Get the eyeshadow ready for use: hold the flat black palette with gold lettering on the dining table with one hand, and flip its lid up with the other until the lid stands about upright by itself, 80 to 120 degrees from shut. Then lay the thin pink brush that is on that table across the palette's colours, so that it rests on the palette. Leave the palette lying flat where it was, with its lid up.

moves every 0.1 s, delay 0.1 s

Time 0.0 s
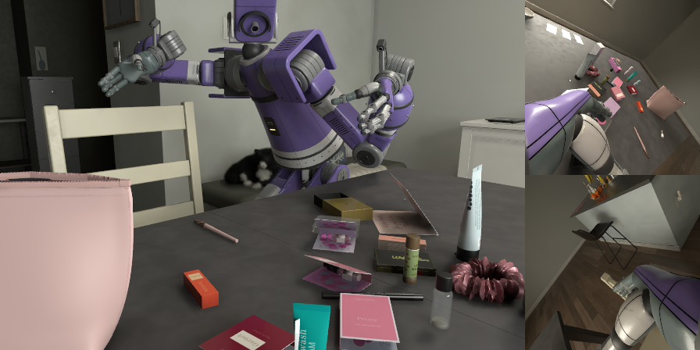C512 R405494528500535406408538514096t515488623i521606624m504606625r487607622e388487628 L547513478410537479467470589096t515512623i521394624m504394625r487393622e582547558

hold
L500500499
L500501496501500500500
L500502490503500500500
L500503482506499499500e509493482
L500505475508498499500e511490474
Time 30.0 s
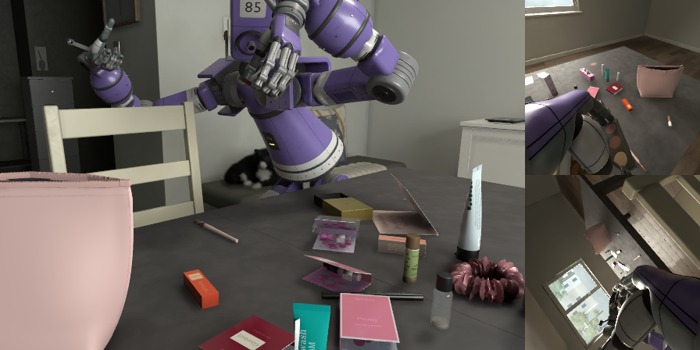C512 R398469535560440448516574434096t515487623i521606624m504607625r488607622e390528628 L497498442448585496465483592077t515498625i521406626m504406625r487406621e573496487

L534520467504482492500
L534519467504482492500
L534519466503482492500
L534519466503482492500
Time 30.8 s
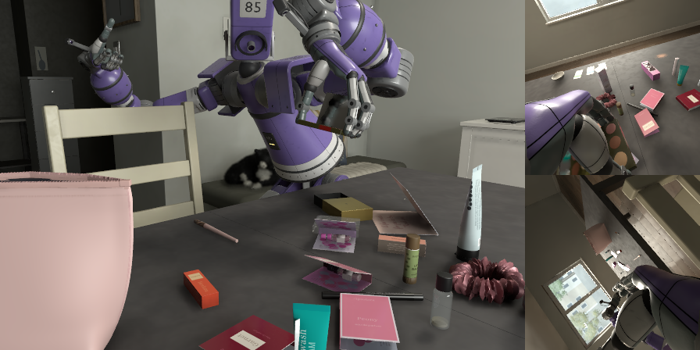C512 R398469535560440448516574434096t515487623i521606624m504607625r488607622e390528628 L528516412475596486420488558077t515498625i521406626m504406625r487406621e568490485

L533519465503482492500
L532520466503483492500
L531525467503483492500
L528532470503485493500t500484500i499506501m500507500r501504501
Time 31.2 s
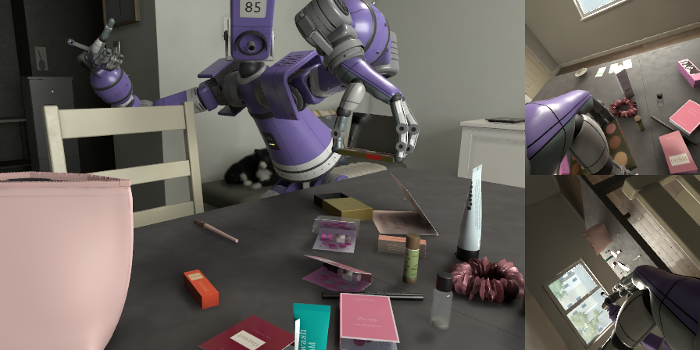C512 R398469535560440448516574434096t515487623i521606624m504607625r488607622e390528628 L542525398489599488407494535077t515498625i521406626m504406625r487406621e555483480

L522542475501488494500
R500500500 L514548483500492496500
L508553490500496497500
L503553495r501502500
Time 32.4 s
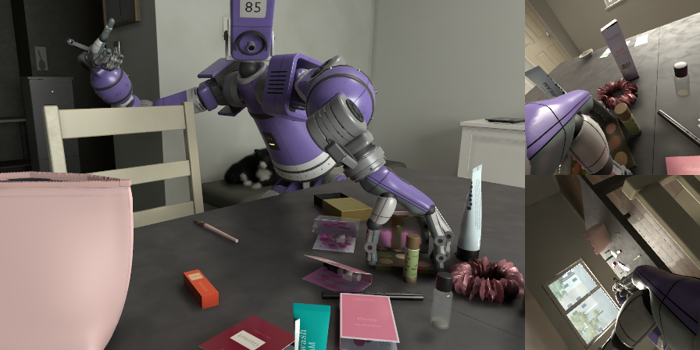C512 R398469535560440448516574434096t515487623i521606624m504607625r488607622e390528628 L551562388499599489402501520077t515498625i521406626m504406626r488405622e538499473

hold
L500501500t499488500i500505501m500505500r500502500
Lt500496500i500502500m500502500r500501500
Lt500501500i500499500m500499500r500499500
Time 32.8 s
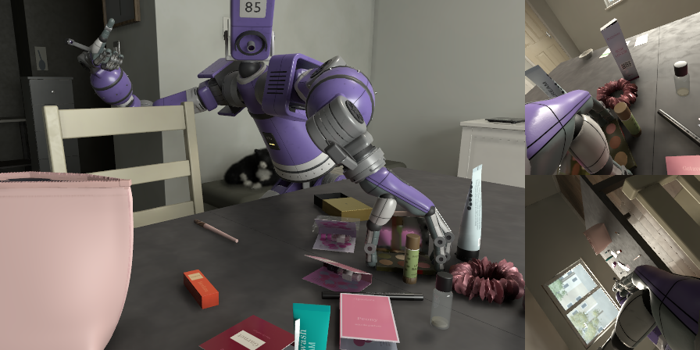C512 R398469535560440448516573434096t515487623i521606624m504607625r488607622e390528628 L551562388499599489402501520078t515499624i521406626m504406625r488406622e538499473

Lt500501500i500498500r500498500
Lt500501500i500497500m500497500r500497500
Lt500501500i500497500m500497500r500497500
Lt500507500i500495499m500493500r500494500
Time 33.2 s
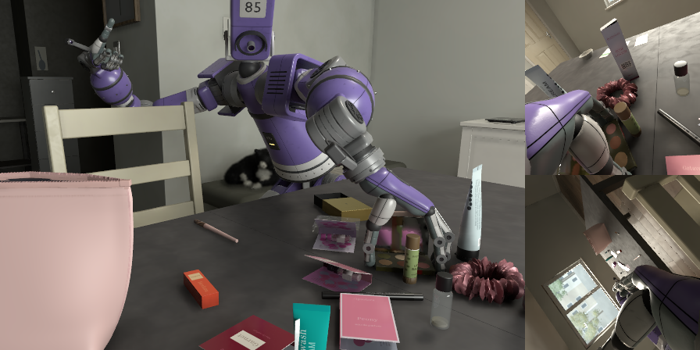C512 R398469535560440448516573434096t515487623i521606624m504607625r488607622e390528628 L551562389499599489402501520083t515501624i521402626m504404625r488403622e538499473

Lt500508500i500495499m500492500
Li500497500m500492500
Lm500495500
L500499500
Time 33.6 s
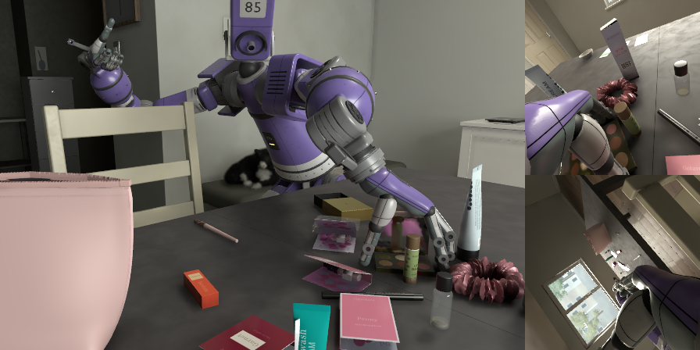C512 R398469535560440448516574434096t515487623i521606624m504607625r488607622e390528628 L551562389499599489402501520096t515509624i521397625m504396625r488398622e538499473

L500493499
L500484499m500501500
L500471499m500503500
L500461499
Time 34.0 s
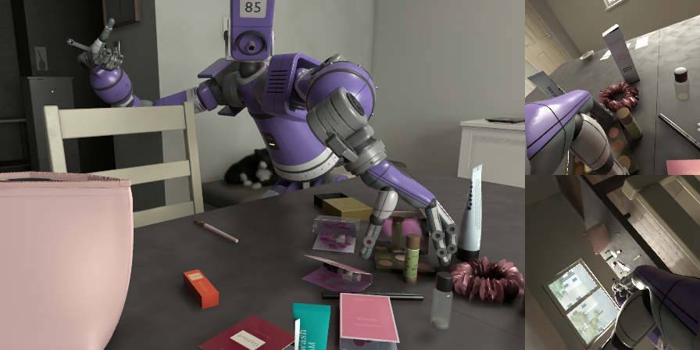C512 R398469535560440448516574434096t515487623i521606624m504607625r488607622e390528628 L551556388499599489402501520096t515509624i521400626m504396625r488398622e538497473

L500458499
L500463499
L499473499
L499482499
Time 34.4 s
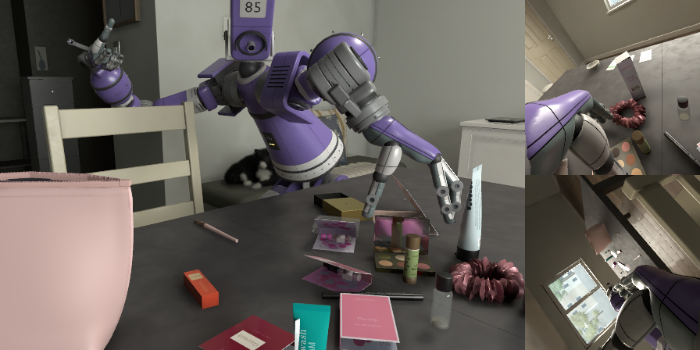C512 R398469535560440448516573434096t515487623i521606624m504607625r488607622e390528628 L552541388499599489402501520095t515509624i521400626m504397625r488398622e538492473

L500492499
hold
hold
hold
hold
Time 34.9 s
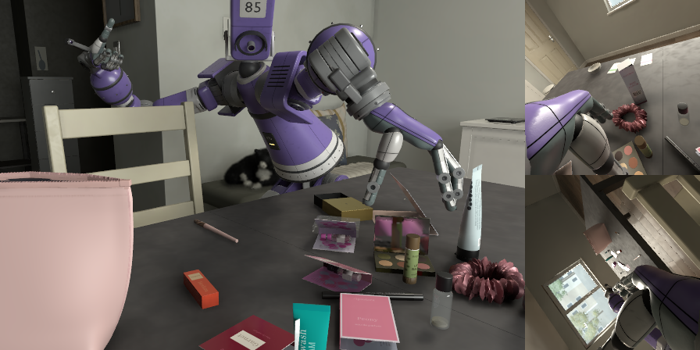C512 R398469535560440448516574434096t515487623i521606624m504607625r488607622e390528628 L551538387499599489402501520095t515509624i521400626m504397625r488398622e536490473

Li499497499m500507500r500501500
Lt500501500i498496499m500526494r499520499
Lt500503499i496495498m501549475r500547485
Li496496498m502549455r502558456
Li497498499m502529461r503538448
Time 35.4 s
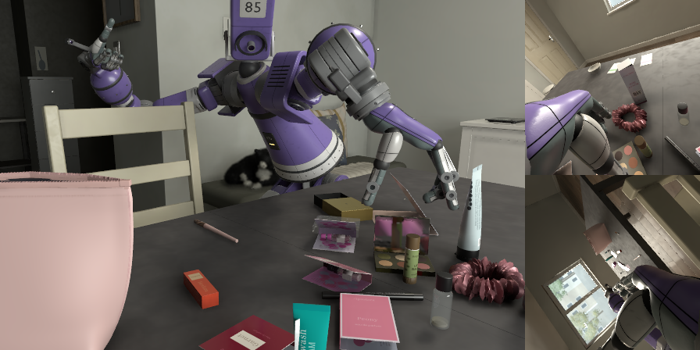C512 R398469535560440448516574434096t515487623i521606624m504607625r488607622e390528628 L551538387499599489402501520079t515510624i518396624m504438610r487434614e536490473

Lm501510478r502513462
Lt500501500i499500500m501502493
Lm500501495r500500496
L499499501t500498501i500502501m500500496
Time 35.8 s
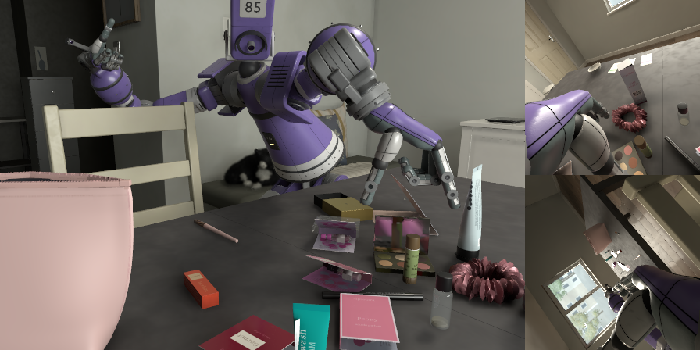C512 R398469535560440448516574434096t515487623i521606624m504607625r488607622e390528628 L551538387499599489402501520072t515512623i515394624m506457578r490459567e536490473

L496499502500503500500
L492499505500507500500t500497501i500502501
L486498508500513500500t500495501i500505501
L480497511500517499500t500493501m500500499r500500499
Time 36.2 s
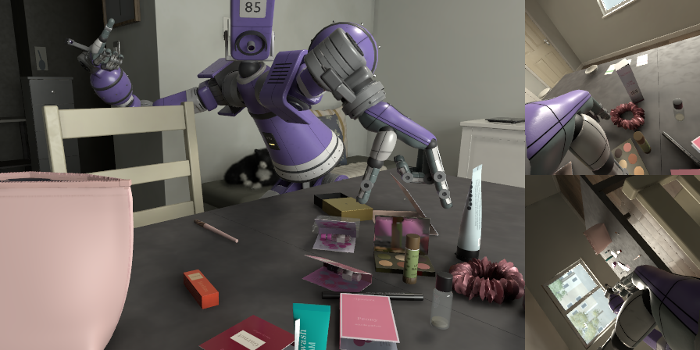C512 R398469535560440448516573434096t515487623i521606624m504607625r488607622e390528628 L549538389499599490404501527068t515510624i515397625m506456575r490460567e541488474

L476497513500520499500t500497500
L475497514501520499500t499495500i499506500
L475497513501520499500t500492499
L476497513501521499500t500493500i500506500m500500501
